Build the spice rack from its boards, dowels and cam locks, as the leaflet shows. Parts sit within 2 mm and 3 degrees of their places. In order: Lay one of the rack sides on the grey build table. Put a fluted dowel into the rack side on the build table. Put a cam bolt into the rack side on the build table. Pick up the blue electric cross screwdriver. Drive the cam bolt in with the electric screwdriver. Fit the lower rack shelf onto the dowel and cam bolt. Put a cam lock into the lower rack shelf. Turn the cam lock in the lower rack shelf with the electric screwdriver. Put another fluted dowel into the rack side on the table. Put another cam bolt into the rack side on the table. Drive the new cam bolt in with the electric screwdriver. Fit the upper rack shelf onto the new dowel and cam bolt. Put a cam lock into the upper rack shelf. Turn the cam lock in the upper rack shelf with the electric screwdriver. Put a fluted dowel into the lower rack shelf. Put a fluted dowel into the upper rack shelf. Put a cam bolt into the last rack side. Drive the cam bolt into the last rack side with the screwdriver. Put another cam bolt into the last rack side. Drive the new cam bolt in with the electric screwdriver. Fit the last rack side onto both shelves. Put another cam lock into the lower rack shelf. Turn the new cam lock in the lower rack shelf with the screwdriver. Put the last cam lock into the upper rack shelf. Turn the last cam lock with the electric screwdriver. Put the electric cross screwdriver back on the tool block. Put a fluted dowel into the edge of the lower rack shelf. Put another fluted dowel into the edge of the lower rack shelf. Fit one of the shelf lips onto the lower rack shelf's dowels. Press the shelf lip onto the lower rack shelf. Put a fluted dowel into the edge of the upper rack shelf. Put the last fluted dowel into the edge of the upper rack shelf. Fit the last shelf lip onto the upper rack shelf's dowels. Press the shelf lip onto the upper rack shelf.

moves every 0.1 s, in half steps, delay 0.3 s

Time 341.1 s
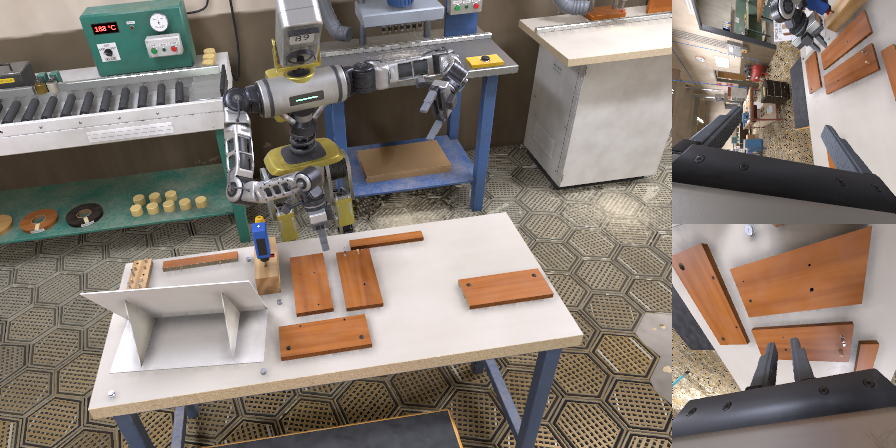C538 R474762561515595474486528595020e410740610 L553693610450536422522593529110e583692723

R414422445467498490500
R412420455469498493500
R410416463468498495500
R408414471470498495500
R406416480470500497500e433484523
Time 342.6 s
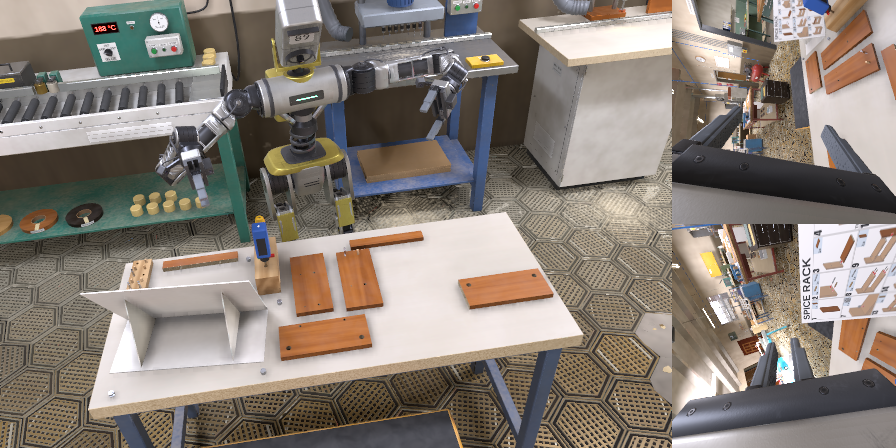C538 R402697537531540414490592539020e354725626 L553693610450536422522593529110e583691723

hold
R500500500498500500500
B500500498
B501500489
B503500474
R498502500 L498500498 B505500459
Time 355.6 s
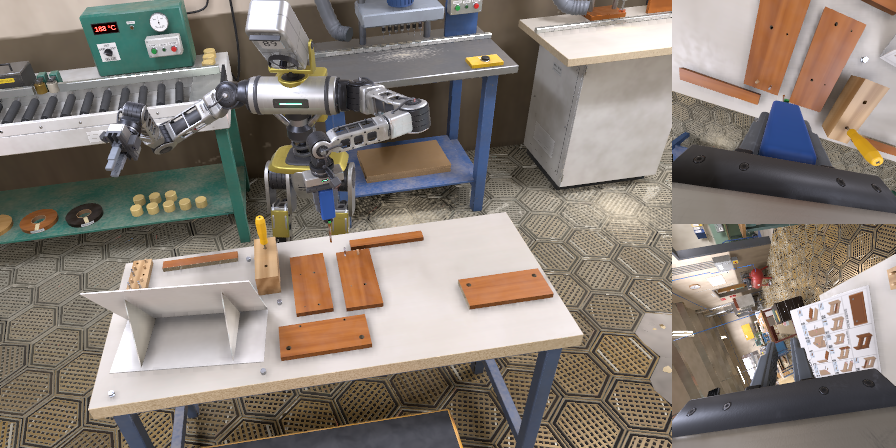C538 R330694575485536408508593535020e332725677 L477740582502600504403503478042e543681604

L523508508499556502500e524508514
L521508509497556503500e523506515
L521510509499556502500e525508516
L520508507498550501500e518506514
L512504505498530501500
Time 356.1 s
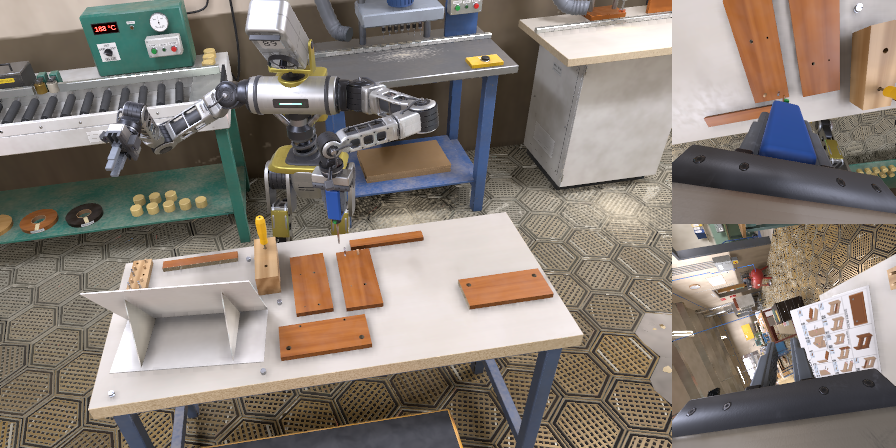C538 R330694575485536408508593535020e332725677 L484743584501600501407500536042e550683608

L504498501
L500496500500502500500
L500498500
hold
hold
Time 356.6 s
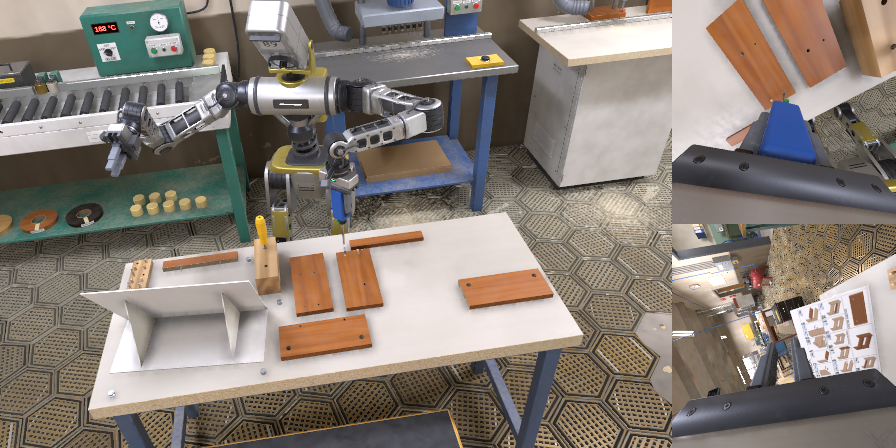C538 R330694575485536408508593535020e332725677 L487745585500600500421500562042e554685611

hold
L501506502
L501514502
L502514501
L502512501
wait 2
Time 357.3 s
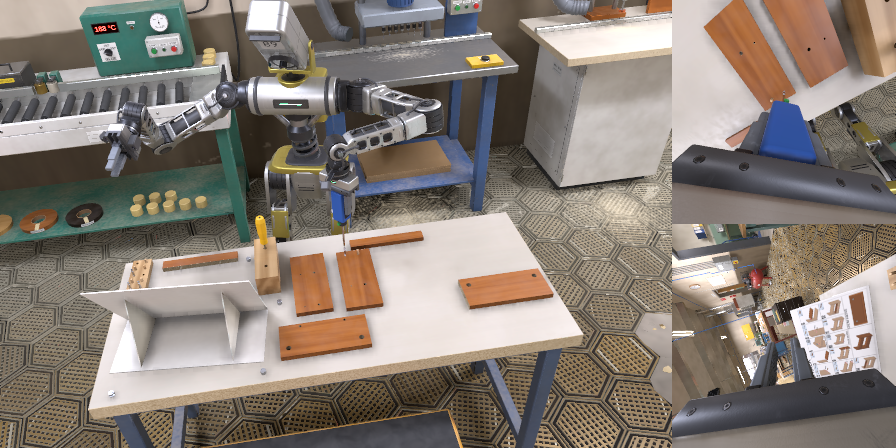C538 R330694575485536408508593535020e332725677 L487747585500600500421500562042e554685611

hold
L500504500
L500510500
L500516500
L502522499
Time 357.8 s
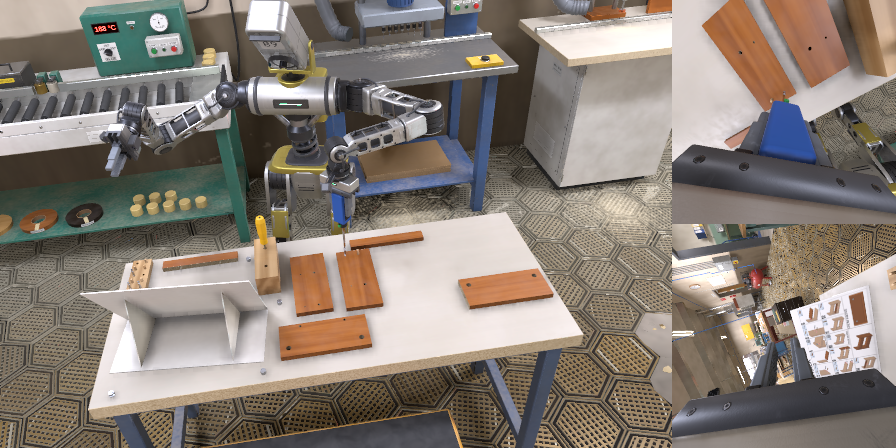C538 R330694575485536408508593535020e332725677 L487748586500600500421500562042e555686611

L502526499
L502528499
L502528501502502499500
hold
L504528501
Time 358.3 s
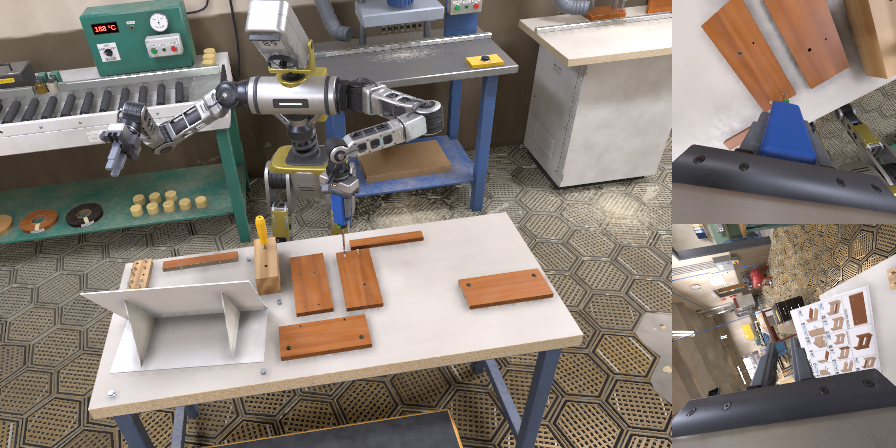C538 R330694576485536408508593535020e332725677 L487749585500600499421500561042e554687611

hold
hold
L502526499
L502526499
L502526499
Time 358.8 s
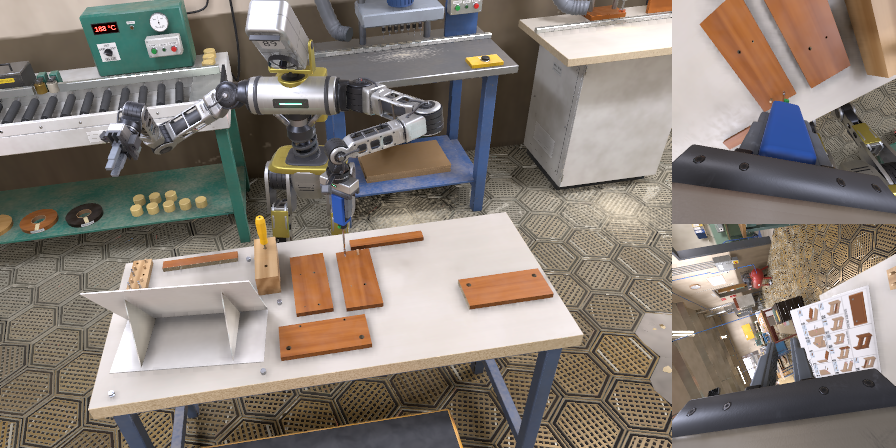C538 R330694576485536408508593535020e332725677 L487750586500600500421500561042e554687611

hold
hold
L502524499
L502524499
L502524499
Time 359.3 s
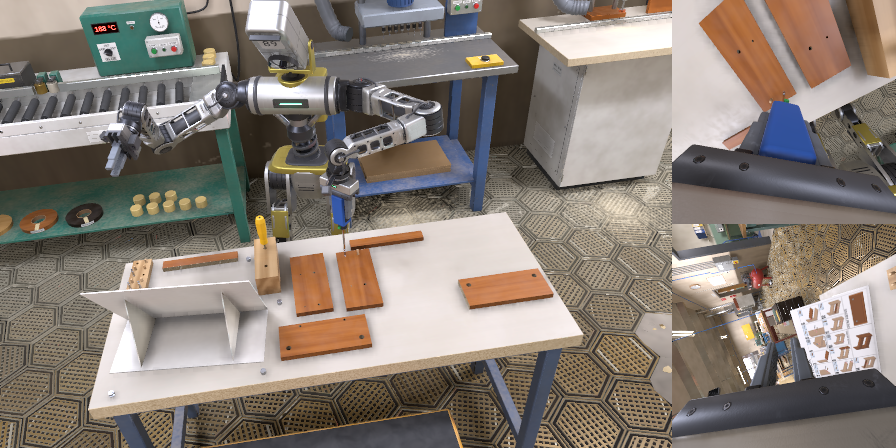C538 R330694576485536408508593535020e332725677 L487750586500600500421500561042e554687611

hold
L502524499
hold
hold
L502524501
